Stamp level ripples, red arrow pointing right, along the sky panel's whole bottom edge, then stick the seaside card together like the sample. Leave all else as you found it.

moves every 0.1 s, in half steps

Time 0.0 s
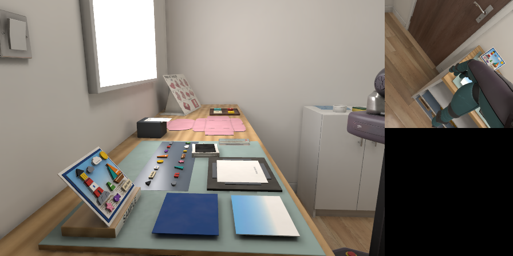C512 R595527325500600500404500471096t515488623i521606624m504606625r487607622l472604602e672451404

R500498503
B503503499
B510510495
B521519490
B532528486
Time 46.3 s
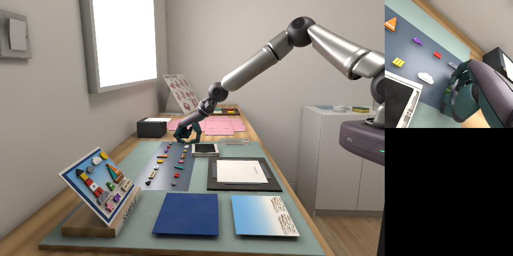C512 R495574502497600501401497514010t517529606i518565608m506543574r490540566l478539560e595472487

Rt500505500i500495500
hold
Rt500503500i500495500
Rt501498500i501495500
Rt500500499i500498499
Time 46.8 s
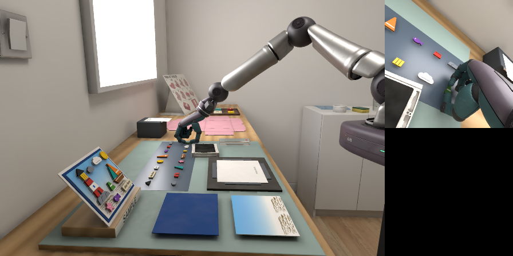C512 R495574502497600501401497514006t517531607i518561608m506543574r490540566l478539560e595472487

Rt500502498i500498498m500500498r500500498l501500498
Rm501500497r500500497
R504494498t500503499i500497499r500500497l501500497
R501490498m500500497r500500497
R501480498m500500497r500500497l500500498
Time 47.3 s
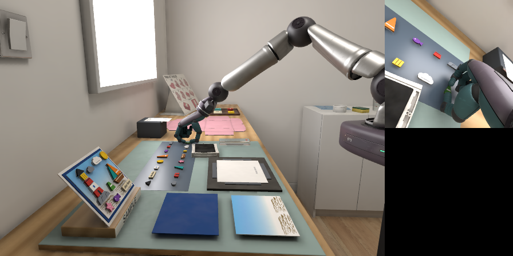C512 R495573502497600501401497514006t517531606i518561608m507543571r490540563l479539557e595471487

R504472495i501496498r500501498l500500498
R510464475
R518462448
R528464413m500501499r499501499l500501499
R538470385
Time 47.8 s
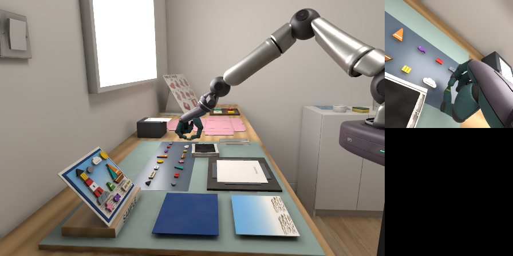C512 R496568496497600501401497514006t517531607i518561608m507543568r490540561l479540555e596464482

R544476364
R548480355
R549484350
R549486350
R549488350
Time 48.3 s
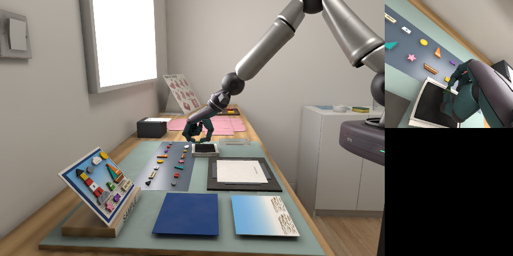C512 R505564469497600501401497513006t517531607i518561608m507544567r490541560l478540554e592447460

R549490350
R549492350
R548492352
R547494351
R547494351
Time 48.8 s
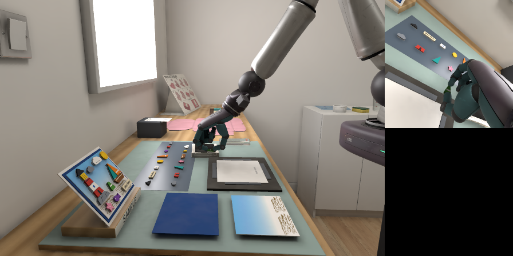C512 R514563440497600501401497513006t517531607i518561608m507544567r490541560l478540554e590438431

R548496349500498500500
R549498348
R549500348
R549502348
R546502348
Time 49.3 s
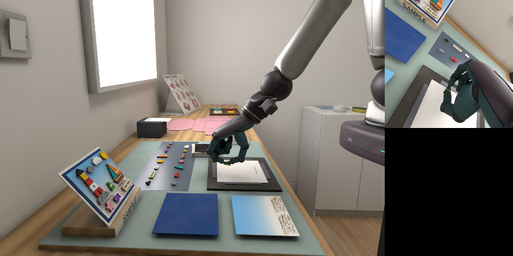C512 R521563414497600501401497513006t517531607i518561608m507544567r490541560l478540554e596437402

R546504348
R547506346
R549508348
R547512354
R544516364499498502500
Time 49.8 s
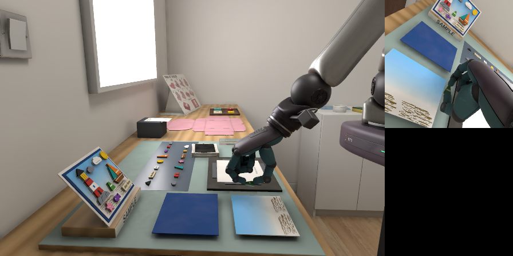C512 R531565382497600501401497513006t517531607i518561608m507544567r490541560l478540554e612443374

R537520389
R527522417
R517518452
hold
R503504492
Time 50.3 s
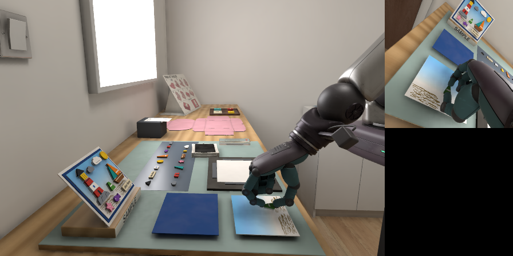C512 R536569366497600501401497513006t517531607i518561608m507544567r490541560l478540554e623451361

hold
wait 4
R502500504
R501500506
hold
hold
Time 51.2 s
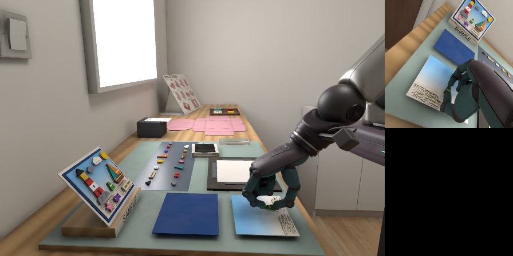C512 R536569366497600500401497512006t517531607i518561608m507544567r490541560l478540554e623451361

hold
hold
R503500502500498500500
R505504504500496500500
R505508504
R503512502
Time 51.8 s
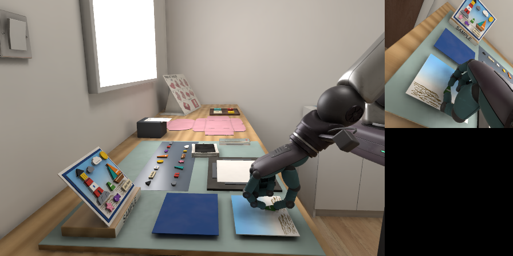C512 R536570366497600501401497511006t517531607i518561608m507544567r490541560l478540554e621451361

R503512500
Ri500497499
R502504501t500501500i500499500
Rt500499500i500501500
Rt500497501i500503500
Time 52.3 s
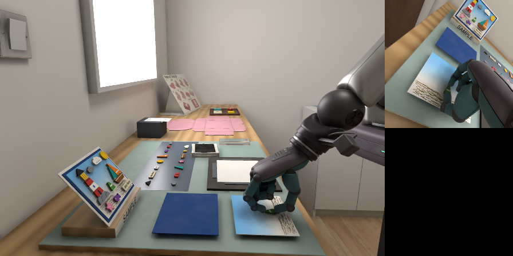C512 R536571366497600501401497511006t517531607i518561608m507544567r490541560l478540554e620451361

Rt500497500
Rt500499500m500500503r500500502l500500502
Rm500499505
R500492503m500499505
R500486503t500506499i500495499m500500504r500499504l501499504
